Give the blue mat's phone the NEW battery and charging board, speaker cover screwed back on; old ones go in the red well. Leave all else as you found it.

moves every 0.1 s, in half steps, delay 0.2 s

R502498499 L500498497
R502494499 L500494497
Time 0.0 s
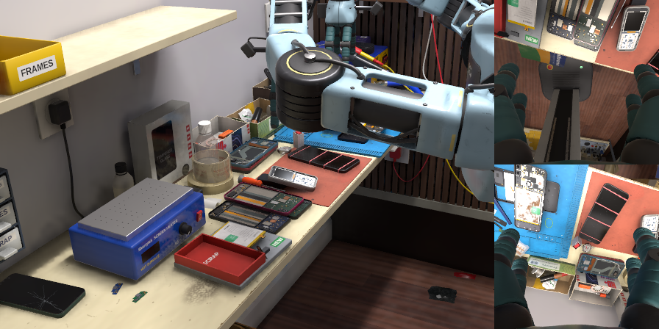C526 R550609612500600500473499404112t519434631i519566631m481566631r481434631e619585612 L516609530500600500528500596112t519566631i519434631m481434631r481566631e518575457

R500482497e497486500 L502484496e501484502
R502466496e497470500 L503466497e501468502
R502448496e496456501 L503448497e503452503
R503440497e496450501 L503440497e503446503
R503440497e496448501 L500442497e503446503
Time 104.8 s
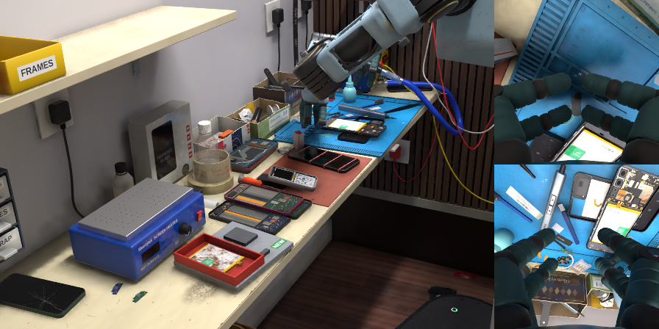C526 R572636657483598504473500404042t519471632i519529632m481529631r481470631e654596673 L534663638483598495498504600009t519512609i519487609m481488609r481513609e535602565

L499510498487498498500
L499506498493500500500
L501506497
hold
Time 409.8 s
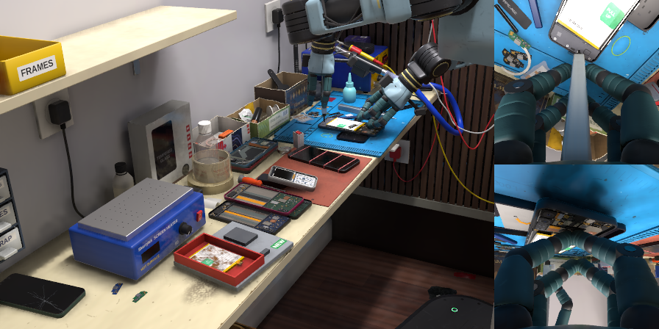C526 R569657634429570505493501400000t517492628i519500626m481505629r481497628e678608659 L540647651490599502496502400009t518515631i519489631m481493630r481507631e528578577

Lt500490497i501514494m500511495r500489495
Lt500485494i501522489m500518490r500481490
Rm500480488 Lt500483492i501525486m500521487r500479487
Li501525486
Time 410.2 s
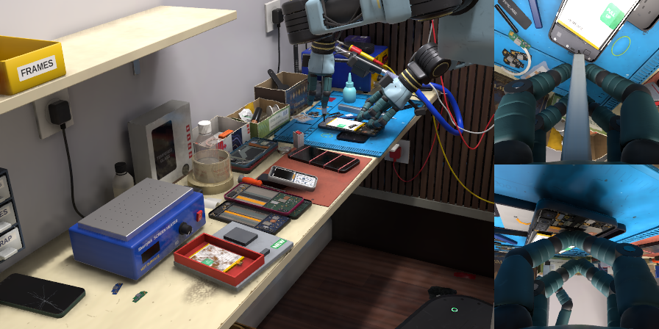C526 R569657634429570505493501400000t517492628i519500626m481506630r481497628e678608659 L540647651490599502496502400008t518514631i519489631m481494630r481506630e528578577

Li501525486
Li501525486r500480488
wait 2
L498500501
L498492501
L498492501
L497492502
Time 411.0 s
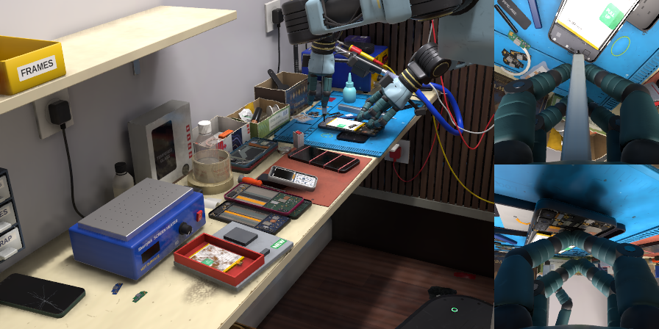C526 R569657634429570505493500400000t517491628i519501626m481506630r481496629e678608659 L540647651490599502496502400007t518513631i519490631m481495630r481505630e527578577

L498498501
L498504501
L500510500
L499514498
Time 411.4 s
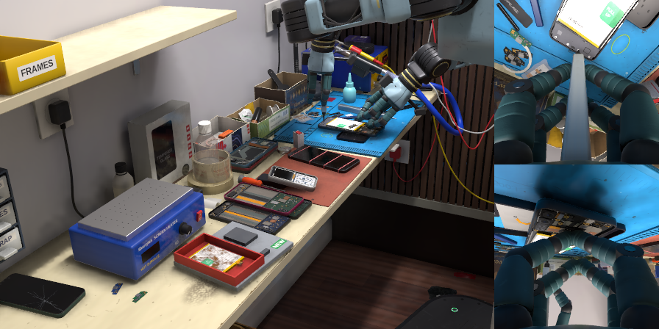C526 R569657634429570505493500400000t517491628i519501626m481506630r481496629e678608659 L540646651490599502496502400007t518513631i519490631m481495630r481505630e527577577

L499512498
hold
hold
L498508497500476500500
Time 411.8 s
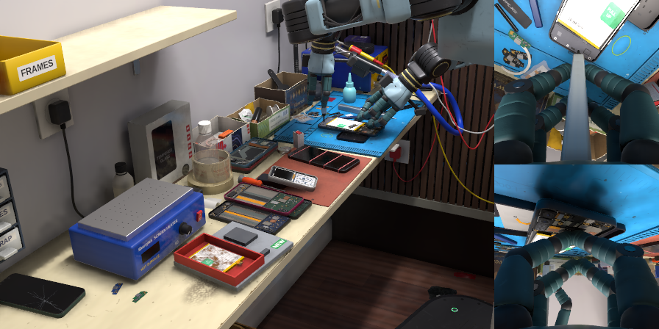C526 R569657634429570505493500400000t517491628i519501626m481506630r481496629e678608659 L540647651490599502496502400007t518513631i519490631m481495630r481505630e528577577

L496508493500450500500
L498508489500412500500
L502508485500382500500
L506508482500362500500
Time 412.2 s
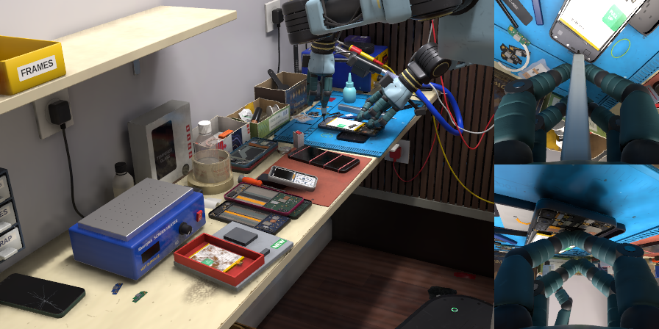C526 R569657634429570505493501400000t517491628i519501626m481506630r481496629e678608659 L540647651490599502507502400007t518513631i519490631m481495630r481505630e528578577

L510508482500354500500
L512508486500352500500
L516508488500350500500e512526500
L517508494497350499500e516528500
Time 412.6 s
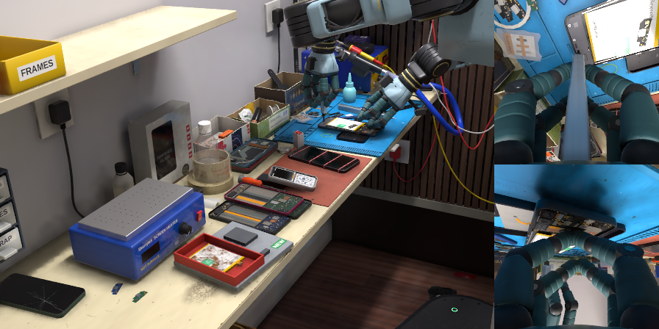C526 R569657634429570505493501400000t517491628i519501626m481506630r481496629e678608659 L540647648492600495570502429007t518513631i519490631m481495630r481505630e529580577

L517508497497350499500
L515508502497352499500
L516508504498352501500
L514508508500352500500
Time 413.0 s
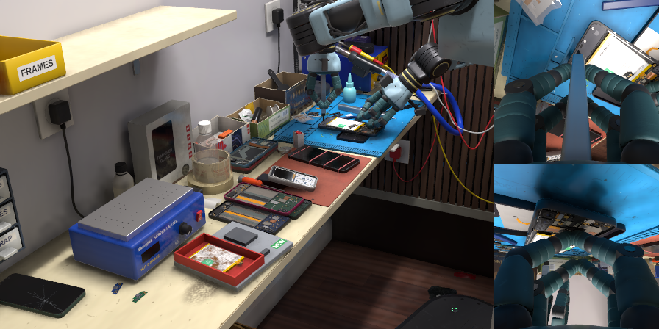C526 R569657634429570505493501400000t517491628i519501626m481506630r481496629e678608659 L544647646499600491600501505007t518513631i519490631m481495630r481505630e531583577

L513508511500350500500
L509508515499350498500
L506508517499350498500e512528493
L503508520499352498500
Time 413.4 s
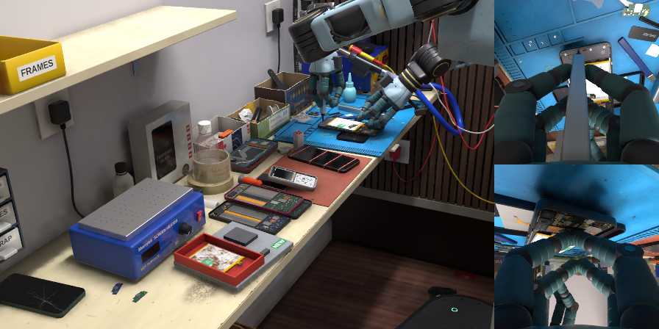C526 R569657634429570505493500400000t517491628i519501626m481506630r481496629e678608659 L547647647506600494563501578007t518513631i519490631m481495630r481505630e532586576

L500508519499352498500
L494508518499350498500
L490508518499350498500
L486510516499350498500
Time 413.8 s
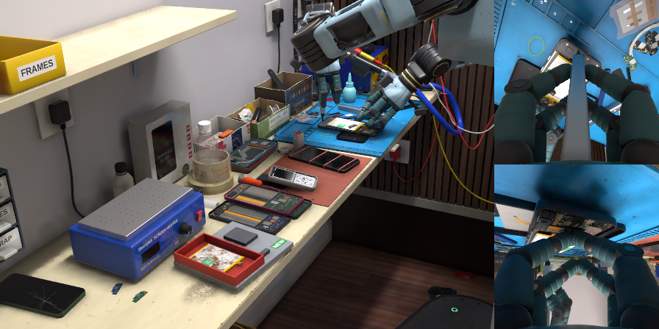C526 R569657634429570505493500400000t517491628i519501626m481506630r481496629e678608659 L548647650509600501483501599007t518513631i519490631m481495630r481505630e533590575

L482510513499352498500
L480510510500352500500e515528491
L481510507500352500500
L478510502502350499500
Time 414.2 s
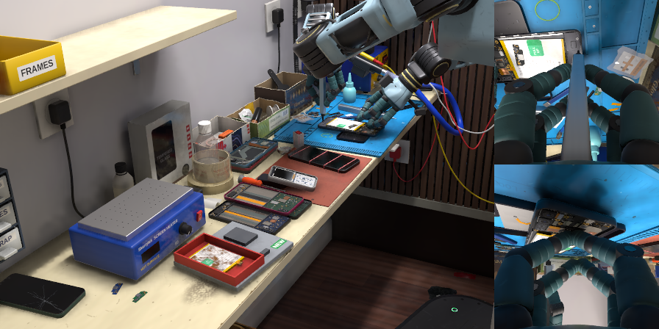C526 R569657634429570505493501400000t517491628i519501626m481506630r481496629e678608659 L547647654506600507415501552007t518513631i519490631m481495630r481505630e535593574

L479510496502354499500i499525486
L481510495502374499500t501484493i499525486
L487508494500400500500i499525486
L491502496500438500500i499525486
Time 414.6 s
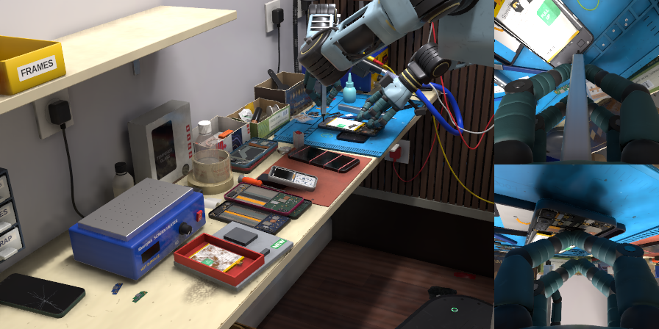C526 R569657634429570505493501400000t517491628i519501626m481506630r481496629e678608659 L543647655499600510404502472007t518513631i519490631m481495630r481505630e537597573

L496494498500472500500i498525486
L500490500500512500500i498525486
L505488504500548500500i499525486
L510492505500590500500i499525486
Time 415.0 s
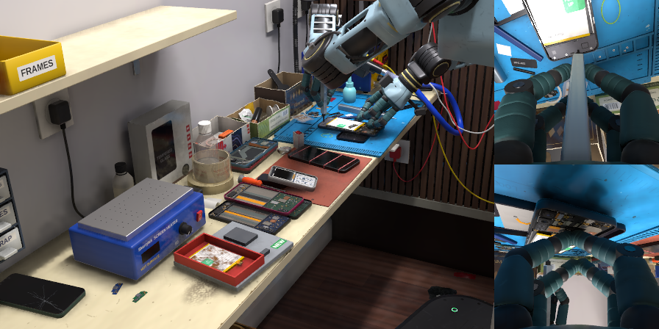C526 R569657634429570505493500400000t517491628i519501626m481506630r481496629e678608659 L542647654495600508425502433007t519513631i519490631m481495630r481505630e539599573

L515496505500622500500i499525486
L517500501500642500500i499525486
L518500499500650500500i499525486e485482502
L517500494500652500500i499525486e488482503
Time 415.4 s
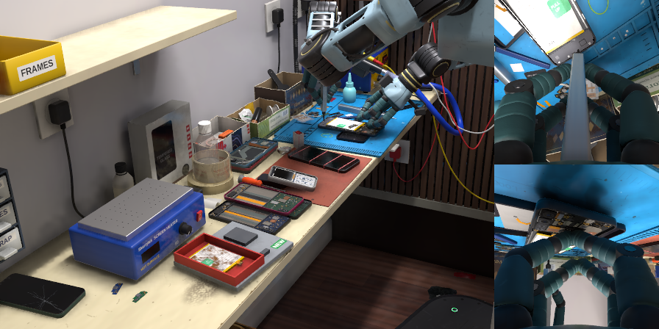C526 R569657634429570505493500400000t517491628i519501626m481506630r481496629e678608659 L543645655498600509405501469007t519513631i519490631m481495630r481505630e537597573

L517500490500654500500i499525486e489482505
L515500486500654500500i499525486
L511500484499654498500i499525486
L506500482499652498500
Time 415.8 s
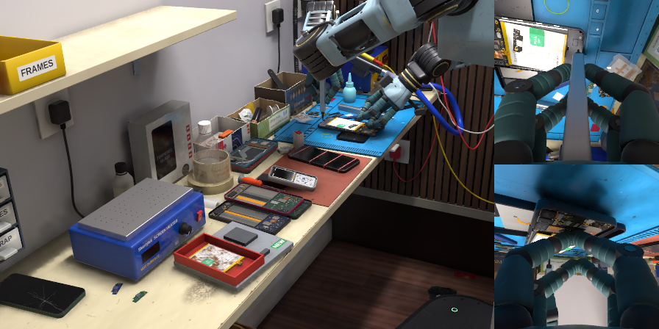C526 R569657634429570505493500400000t517491628i519501626m481506630r481496629e678608659 L547645653506600507415501552007t519513631i519490631m481495630r481505630e534593574

L502500480499652498500
L499500479500652500500
L494500478500654500500
L492500479500654500500
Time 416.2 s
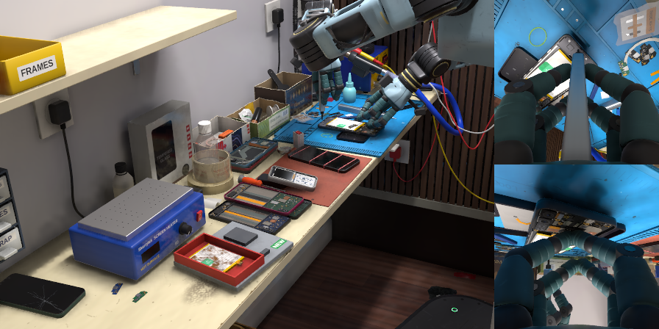C526 R569657634429570505493500400000t517491628i519501626m481506630r481496629e678608659 L548645650510600500486502599007t519513631i519490631m481495630r481505630e533589575

L488500484499654498500
L484500489499652498500e497482507
L481500493500652500500e497484507
L479498496500652500500
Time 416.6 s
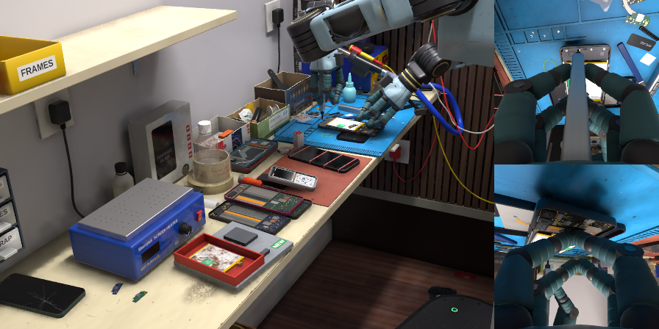C526 R569657634429570505493500400000t517491628i519501626m481506630r481496629e678608659 L547645647505600493567502574007t519513631i519490631m481495630r481505630e531585576

L478498499500654500500
L479500504500654500500
L479500508500652500500
L481502511500652500500
